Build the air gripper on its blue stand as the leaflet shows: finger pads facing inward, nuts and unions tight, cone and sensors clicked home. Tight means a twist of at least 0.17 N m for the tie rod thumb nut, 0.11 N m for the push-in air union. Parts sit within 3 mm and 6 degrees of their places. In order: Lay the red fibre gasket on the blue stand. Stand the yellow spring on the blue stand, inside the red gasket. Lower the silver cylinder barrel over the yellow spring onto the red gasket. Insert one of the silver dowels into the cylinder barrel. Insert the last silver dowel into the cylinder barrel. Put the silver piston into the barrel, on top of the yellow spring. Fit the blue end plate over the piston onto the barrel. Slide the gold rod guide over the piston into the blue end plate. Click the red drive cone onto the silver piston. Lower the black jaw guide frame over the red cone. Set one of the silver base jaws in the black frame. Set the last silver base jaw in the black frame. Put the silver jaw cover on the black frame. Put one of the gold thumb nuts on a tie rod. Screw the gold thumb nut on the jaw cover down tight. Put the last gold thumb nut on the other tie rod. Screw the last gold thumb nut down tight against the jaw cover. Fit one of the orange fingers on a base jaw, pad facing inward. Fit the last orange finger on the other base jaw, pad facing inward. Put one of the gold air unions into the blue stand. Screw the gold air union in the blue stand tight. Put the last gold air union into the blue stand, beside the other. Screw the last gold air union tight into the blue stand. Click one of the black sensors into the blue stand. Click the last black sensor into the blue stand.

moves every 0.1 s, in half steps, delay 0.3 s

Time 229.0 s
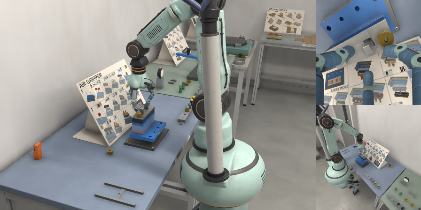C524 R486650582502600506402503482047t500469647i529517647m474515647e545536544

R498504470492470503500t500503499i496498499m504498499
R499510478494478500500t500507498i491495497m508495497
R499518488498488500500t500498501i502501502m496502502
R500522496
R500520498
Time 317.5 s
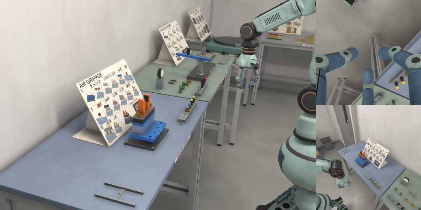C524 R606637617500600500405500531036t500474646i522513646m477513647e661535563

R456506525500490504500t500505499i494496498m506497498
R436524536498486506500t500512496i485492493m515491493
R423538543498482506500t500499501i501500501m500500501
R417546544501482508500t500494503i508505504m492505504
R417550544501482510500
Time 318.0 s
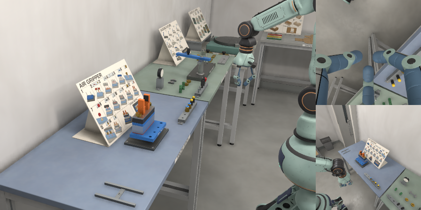C524 R601636619499600500404499527016t500482644i513507643m486508643e658535566

R419552544501482510500m493504503
R419552544503482510500
R419552544503482510500
R417552544503482508500
R417554546503482508500
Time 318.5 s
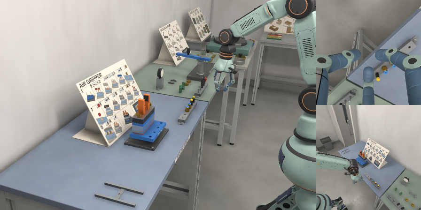C524 R579648631493600498401493511028t500478646i519511646m481511646e639541583

R419556544503482510500
R427558541503484510500
R440556534503486508500
R455550523502490506500
R475536512
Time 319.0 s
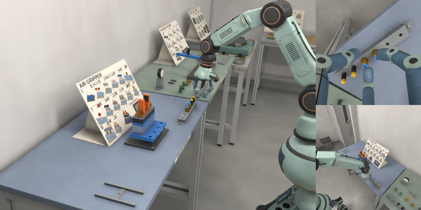C524 R557662643487599498401487494029t500477647i519511646m481511646e621554597

R492522505500498504500
R500510500
hold
hold
hold
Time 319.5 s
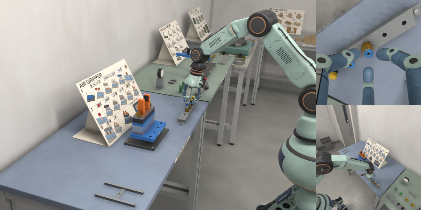C524 R547674648483599497402483486029t500477647i519511646m481511646e613564604

R496506500
R494514500500498498500
R494522498
R496528498
R498524500
R500518500
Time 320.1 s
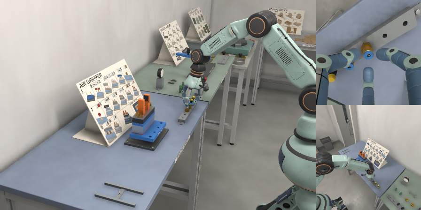C524 R546676648483599497403483486029t500477647i519511646m481511646e612565605

R500510500
hold
hold
Rt500505500i497498500m504498500
hold
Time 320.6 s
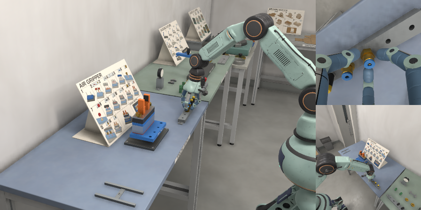C524 R546681648483599497403483486029t500477647i519511646m481511646e610568606

Rt500505500i496498500m504498500
Rt500505500i496498500m504498500
Rt500505500i496498500m504498500
Rt500505500i496498500m504498500
Rt500500499i496498500m500499500
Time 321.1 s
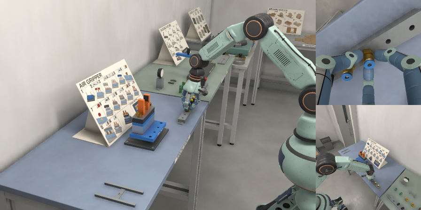C524 R546681648483599497403483486020t500483647i516510646m484509646e610568606

Rt500504498i496497498m505497498
Rt500510495i489493493m512493493
Rt500514493i485491490m517490489
Rt500510495i488493493m513492492
Ri489494494
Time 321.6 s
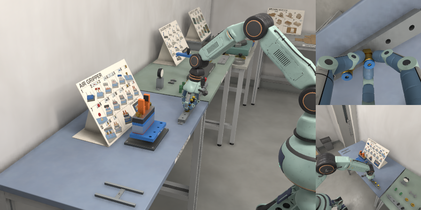C524 R546681648483599497403483486014t500486646i513508647m486508647e610568606

Rm513493493
hold
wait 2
R498500500
hold
hold
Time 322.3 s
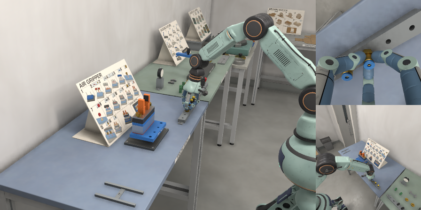C524 R546681648483599497403483486012t500487646i512507646m487507646e610568606

R498488500
R498476500
R496472496t500510495i488494493m513492492
R491474487502502500500t500511495i487494493m514491492
R478472465502508500500
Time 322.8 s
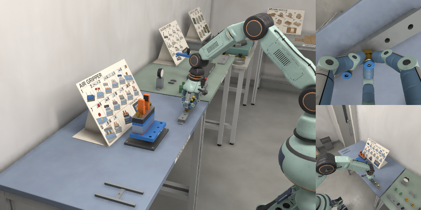C524 R545680648483599497402483485012t500487646i512507646m487507646e610568606

R464468442500514500500t500512494i487493492m516491490
R453472423500518498500t500513493i485491491m518490489
R448478415500520498500t500514493i484491490m519490488
R446484413500520500500
R444484412500520500500
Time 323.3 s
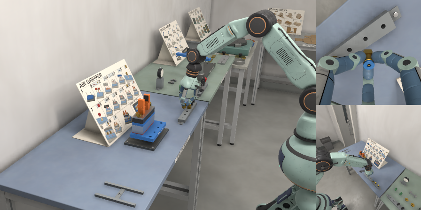C524 R539672639483599499402483493012t500487646i512507646m487507646e611564600

R444484410500520500500
R446486411500522500500
R446488411498522500500
R446488411498520500500
R444490412500520500500
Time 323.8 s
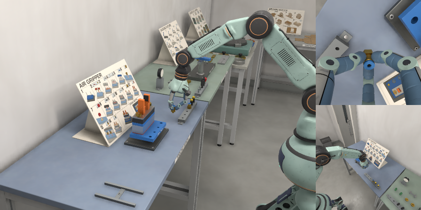C524 R525667614484599503402484512011t500487646i512507646m487508646e606563588

R446496415500520500500
R457508429500516500500
R468516448500512502500
R482518475500506502500
R495516492
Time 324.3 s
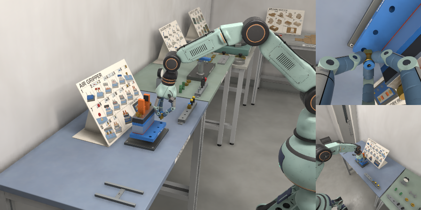C524 R510665591486599505406485531011t500488646i512507646m487508646e598567578

R500510500
R500506500
R500504500
hold
hold
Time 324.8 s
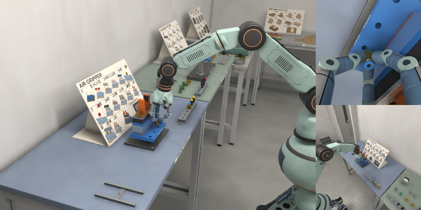C524 R507669586485599506407484534011t500488646i512507646m487508646e594571575

hold
R504500500
R506502498500500498500
R508502495500502496500
R506504498
R502504500
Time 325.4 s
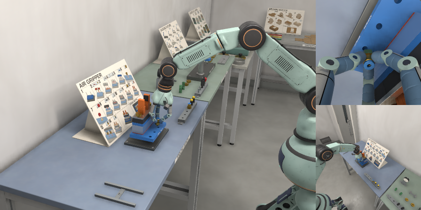C524 R507669586485599506407484534011t500488646i512507646m487508646e594571575

R500504500
R500506500
R500508500
R500508500
R500508500
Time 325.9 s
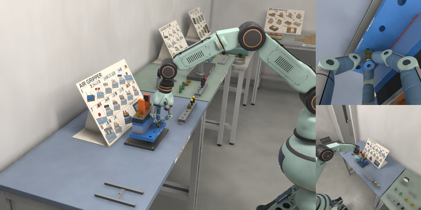C524 R508670585487599506407486535011t500488646i512507646m487508646e594571575

R500506500
Rt499513493i483492490m519488487
R502500500
hold
hold
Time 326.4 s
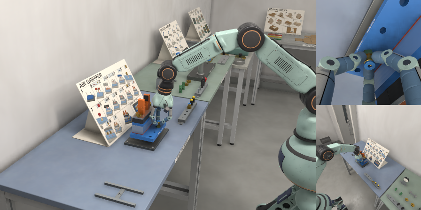C524 R508672585487599506407486535011t500488646i512508646m487508646e593572575

Rt499508496i489494494m512492493
Rt500502499i497499499m503498499
Rt500498500i501501500m499501500
Rt500496500i503501500m497501500
Rt500492500i505502500m495502500
Rt500486501i512506500m488506500
Ri510505500m491504500
Ri506503500m495502500
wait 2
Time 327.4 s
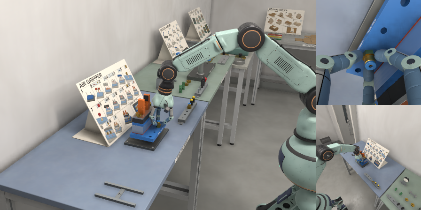C524 R508673585487599506407486535027t500479646i518511646m481512647e593572575

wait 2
R497502488500498504500t500495500i504502501m496502500
R495504478500498506500t500494500i505502501m495503500
R496504474500500504500t500492500i507504500m493504500
R498504474t500496500i504502500m496503500
R503502478t500492500i507504500m493504500
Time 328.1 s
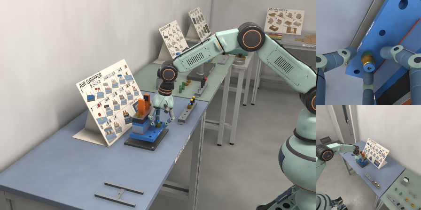C524 R508673584485599506407484534044t500470647i526515647m474515647e594572574

R507500482t500495500i505503500
R513500485t500494500i506503500m496503500
R519500489m498501499
R523500486m500498499
R523500480m503495499
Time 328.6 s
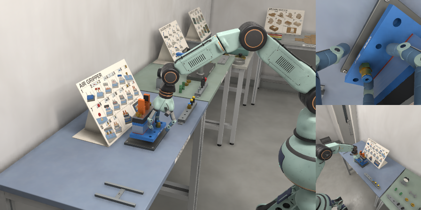C524 R508673578484598506408483534067t500460647i534520647m462523647e594571572

R516500469m506492499
R503500460m509493499
R478500467m511496499
R459500487m506499500
R465500514m501501501
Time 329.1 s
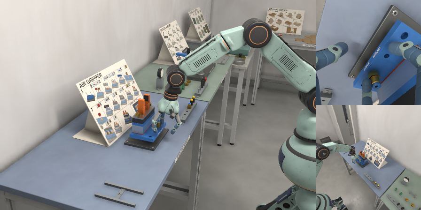C524 R513673573484598506408483535074t500457647i537521647m456521646e597567570

R482502535m498503501
R501502538
R512500529m494501501
R521500519m493500501
R527500508m493499501
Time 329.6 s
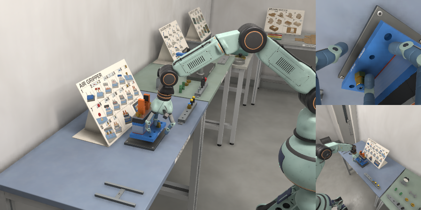C524 R506673574484599506408483534067t500457647i537521647m468522646e593572569

R528500498m493496500
R527500486m495492500
R522500470m500488499
R509500459m506486499
R482500463m510486499
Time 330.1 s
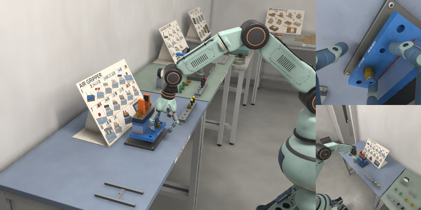C524 R511673576484598506408483534077t500457647i537521647m458533647e596569571

R459500483m510493499
R463500515m504499500
R482502535m501502501
R501502538m497505501
R512504533m491508502
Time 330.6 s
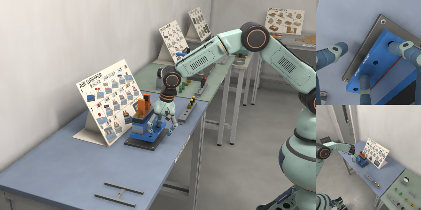C524 R508673570484599506408483535068t500457647i537521647m463514646e594570568

R522504525m486507503
R527504512m483506503
R530504500m480500502
R529502488m485493500
R522500472m492488500
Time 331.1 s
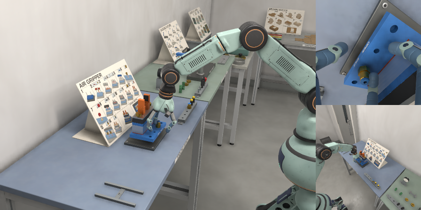C524 R508673576484598506407482534067t500457647i537521647m472528646e594570570

R509500459m502489500
R482500467m506492500
R461502487m507494499
R463500515m506496499
R478502536m505502500
